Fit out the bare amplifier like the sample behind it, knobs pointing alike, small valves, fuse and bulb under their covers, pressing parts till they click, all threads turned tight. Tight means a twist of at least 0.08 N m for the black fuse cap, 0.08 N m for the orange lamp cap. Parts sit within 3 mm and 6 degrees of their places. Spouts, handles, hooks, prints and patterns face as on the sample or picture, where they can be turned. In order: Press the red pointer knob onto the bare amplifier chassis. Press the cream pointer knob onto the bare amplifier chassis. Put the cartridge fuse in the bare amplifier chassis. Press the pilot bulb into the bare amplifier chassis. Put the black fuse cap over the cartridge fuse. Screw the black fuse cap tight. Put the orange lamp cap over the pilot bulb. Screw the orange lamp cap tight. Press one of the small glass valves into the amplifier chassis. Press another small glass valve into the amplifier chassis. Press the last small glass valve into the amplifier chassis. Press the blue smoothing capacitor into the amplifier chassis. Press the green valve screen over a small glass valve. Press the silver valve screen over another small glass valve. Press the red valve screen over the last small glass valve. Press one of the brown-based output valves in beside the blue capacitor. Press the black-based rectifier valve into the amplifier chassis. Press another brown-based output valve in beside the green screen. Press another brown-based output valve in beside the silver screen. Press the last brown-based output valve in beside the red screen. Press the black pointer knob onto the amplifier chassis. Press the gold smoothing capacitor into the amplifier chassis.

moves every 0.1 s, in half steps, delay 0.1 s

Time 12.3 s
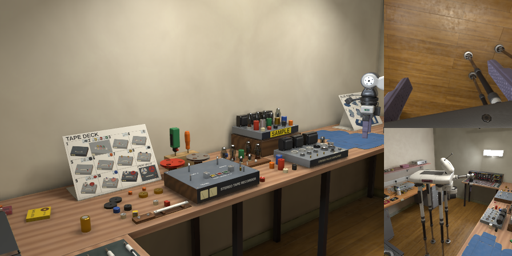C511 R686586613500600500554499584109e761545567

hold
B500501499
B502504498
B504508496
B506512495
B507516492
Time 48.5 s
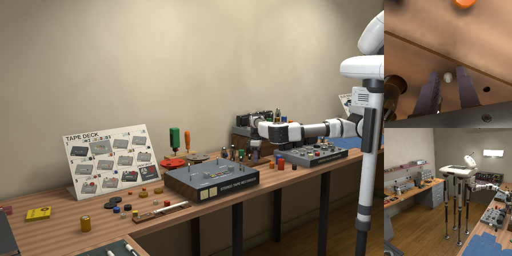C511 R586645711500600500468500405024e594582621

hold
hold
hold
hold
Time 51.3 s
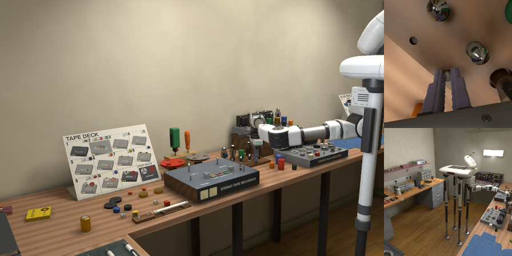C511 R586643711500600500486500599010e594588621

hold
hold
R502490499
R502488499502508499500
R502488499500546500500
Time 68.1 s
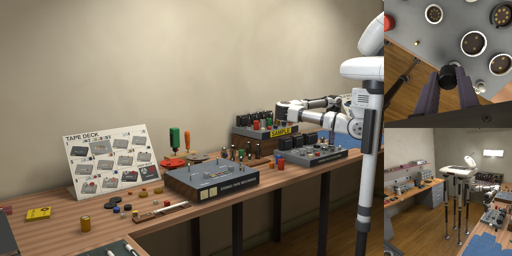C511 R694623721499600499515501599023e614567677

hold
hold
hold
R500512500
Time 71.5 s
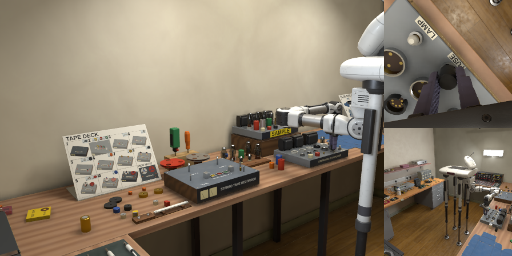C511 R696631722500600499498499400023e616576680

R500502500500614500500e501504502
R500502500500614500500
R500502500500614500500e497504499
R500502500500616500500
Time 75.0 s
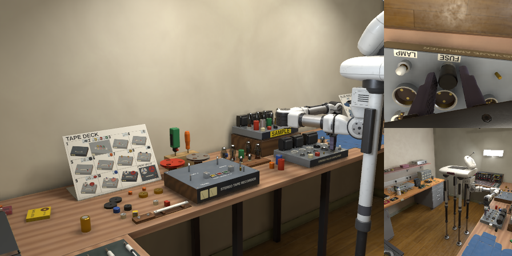C511 R696631722501600500446500416032e616576680

R500500500500380500500
R500500500500380500500
R500500500500380500500
R500500500500380500500
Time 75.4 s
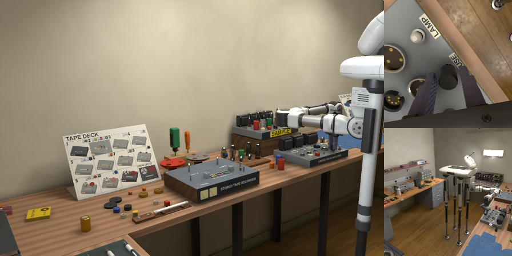C511 R696631722500600500526500403032e616577680

R500500500500380500500
R500500500500378500500
R500500500500378500500
R500500500500380500500
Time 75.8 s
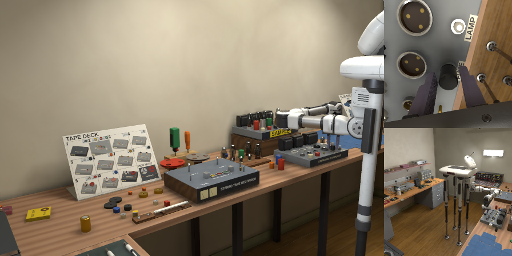C511 R696631722500600500589500454032e616579680

R500500500500380500500
R500500500500380500500
R500500500500380500500
R500500500500380500500
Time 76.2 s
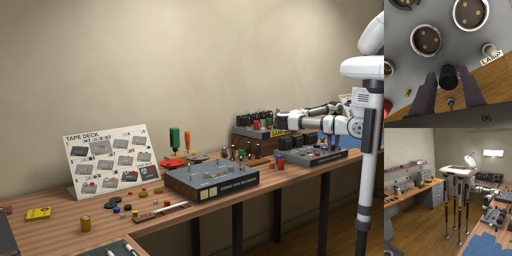C511 R696631722500600500594500533032e616581680

R500500500500380500500
R500500500500380500500
R500500500500404500500
R500500500502448499500
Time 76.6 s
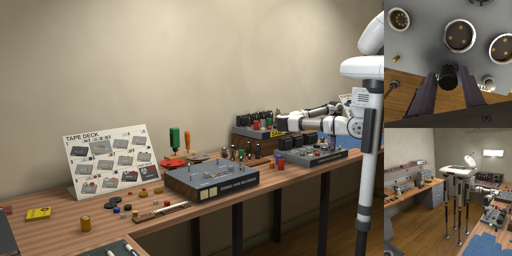C511 R696631722500600499540501592032e617583680

hold
R500500500500498500500
R500500500500500500494
hold
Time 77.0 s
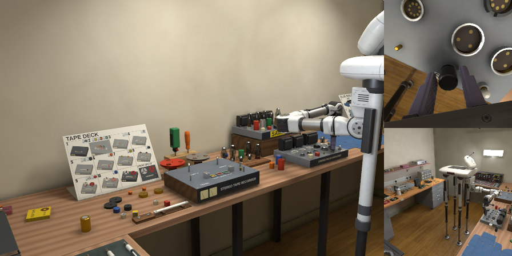C511 R696631722500600500527500596032e616584680

hold
R500500500500500500494
R500500500500500500494
hold
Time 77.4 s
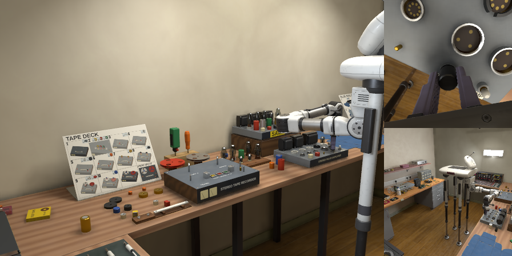C511 R696631722500600500527500596024e616584680

R500500500500500500494
hold
R500500500500526500500
R500500500500570500500
R500500500500604500500
R500500500498618501500
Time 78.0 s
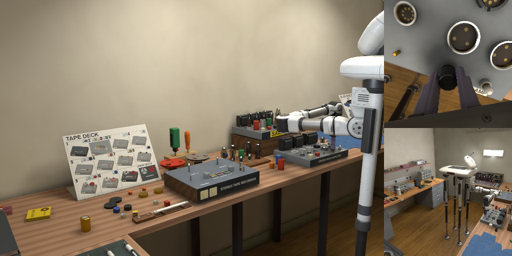C511 R696631722500600500546500589023e616584680

R500500500498620501500
R500500500500620500500
R500500500500620500500
R500500500498620501500
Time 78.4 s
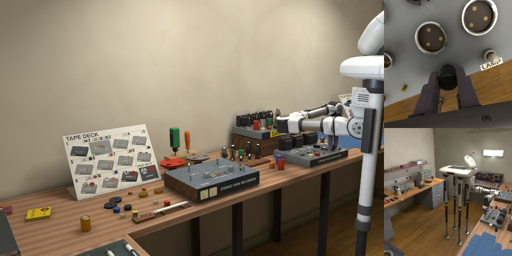C511 R696631722501600500596499528023e617585680

R500500500498620501500
R500500500500620500500
R500500500500620500500
R498500501501620502500
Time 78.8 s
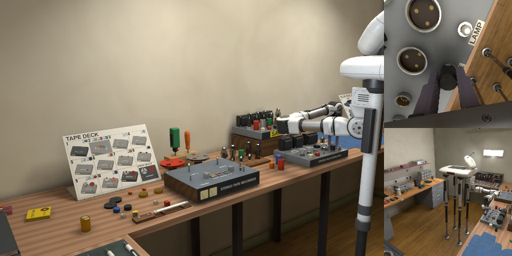C511 R696631722501600500586499449023e617586680

R498500501501620502500
R498500501500620500500
R498500501500620500500
R498500501500622500500
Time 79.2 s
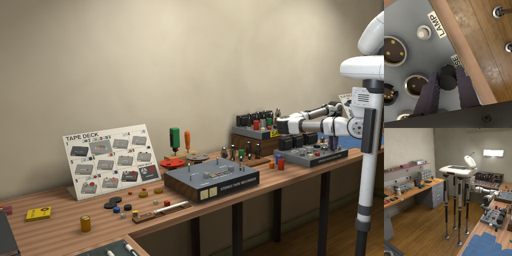C511 R696631722501600499520499402023e617586680

R498500501500622500500e490416498
R498500501500620500500
R498500501503620501500e495454498
R498500501501620502500
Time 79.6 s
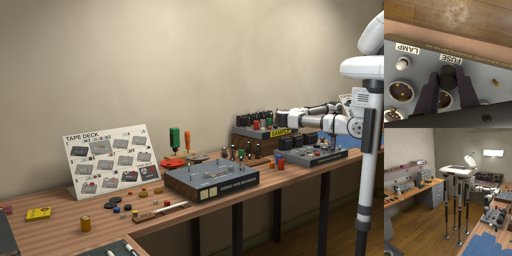C511 R696631721501600499442500419023e616577680

R498500501500620500500e501498502
R499500503500620500500
R499500503500620500500e497498499
R499500503500620500500
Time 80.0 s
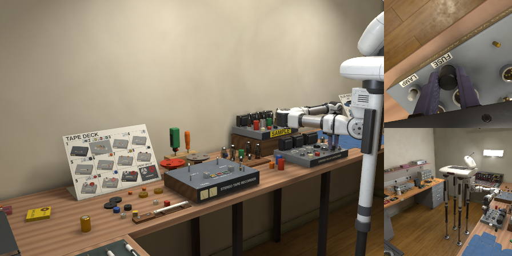C511 R696631721500600499401500488023e616577680

R499500503500620500500e497498499
R499500503500620500500
R501500502500596500500
R501500502500552500500
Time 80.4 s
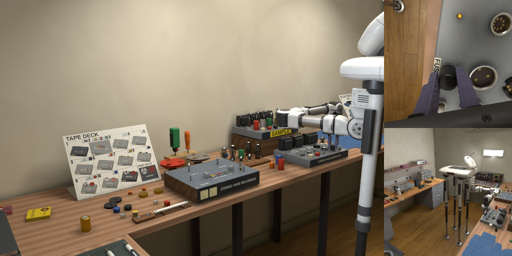C511 R696631721500600499424500564023e616577680

hold
hold
hold
R501500502500500500510
R501500502500500500509
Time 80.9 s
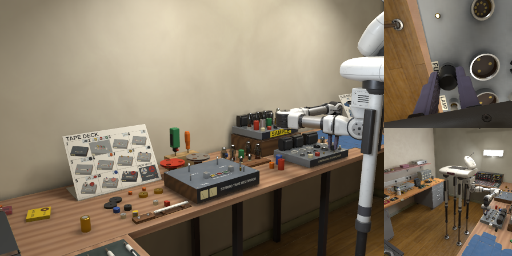C511 R696631721500600500440500580023e616578680

hold
hold
hold
hold
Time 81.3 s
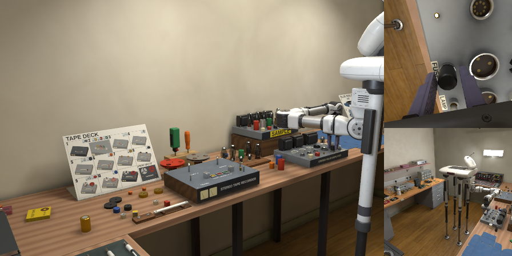C511 R696631722500600500441500581032e616578680

R500500500500474500500
R500500500500430500500e500494500
R500500500500396500500
R500500500500382500500e497492499
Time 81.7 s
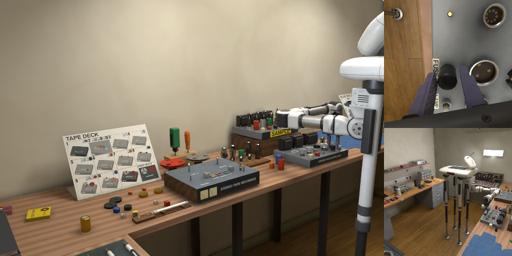C511 R696631722500600499420500560032e616578680

R500500500500380500500
R500500500500380500500
R500500500500380500500e497498499
R500500500502380499500
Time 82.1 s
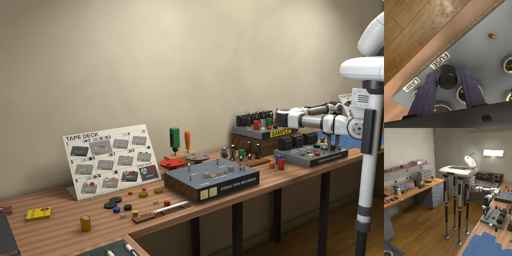C511 R696631722500600499402500482032e616577680

R500498500500380500500e497494499
R499500498500380500500
R500500500500378500500e503492501
R500502500500378500500
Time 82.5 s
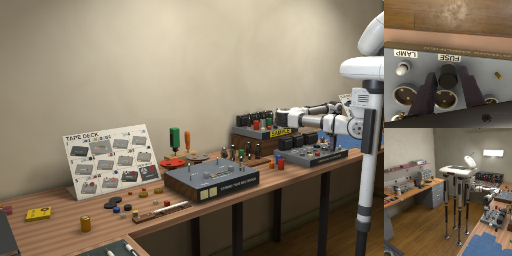C511 R696631722501600500446500416032e616577680

R500500500500380500500e500494500
R500500500500380500500
R500500500500380500500e500492500
R500500500500380500500
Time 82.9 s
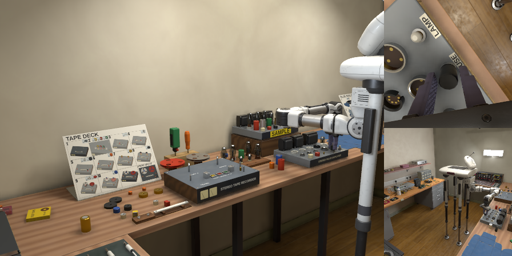C511 R696631722500600500526500403032e616576680

R500500500500380500500e500492500
R500500500500380500500
R500500500500380500500e500492500
R500498500500380500500
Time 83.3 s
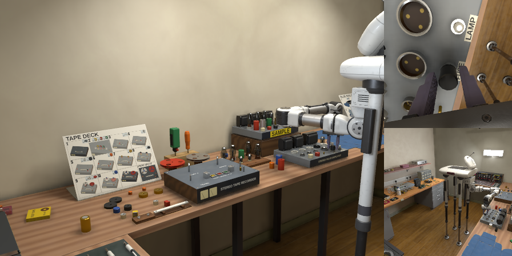C511 R696631722500600500588500453032e616575680

R500500500500380500500e500494500
R500500500499380498500
R500500500499380498500e499492498
R500500500500380500500
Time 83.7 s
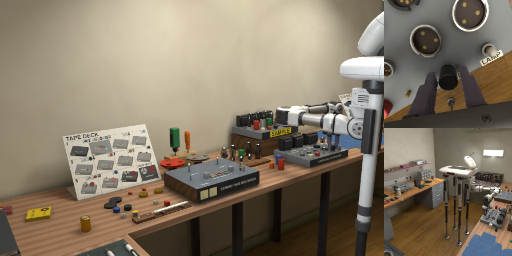C511 R696631722500600500594500533032e616574680

R500500500500380500500
R500500500500380500500e503492501
R500500500500404500500
R500500500500448500500
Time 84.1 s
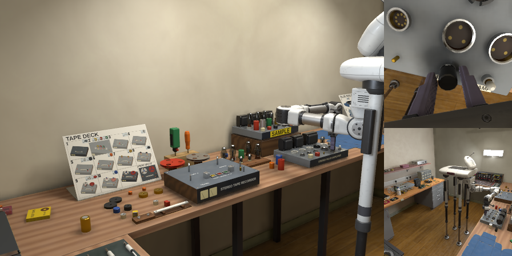C511 R696631722500600499540501591032e616573679

hold
R500500500500498500500
R500500500500500500494
hold
hold
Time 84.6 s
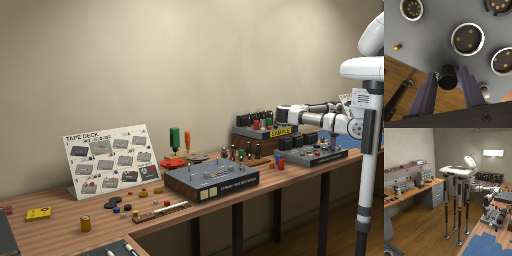C511 R696631722500600499528501596032e616572680

hold
R500500500500500500494
hold
R500500500500500500494
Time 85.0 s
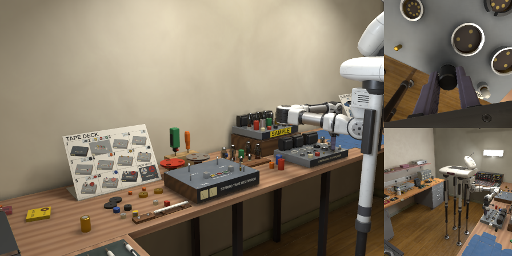C511 R696631722500600499528501596024e616572679

hold
R500500500500524500500
R500500500500568500500e500500500
R500500500500604500500
R500500500500618500500
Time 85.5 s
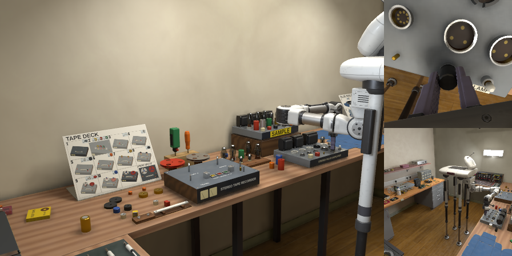C511 R696631722500600499554500584024e616572679

R500500500500620500500e500504500
R500500500500620500500
R500500500500620500500
R500500500500620500500e500504500
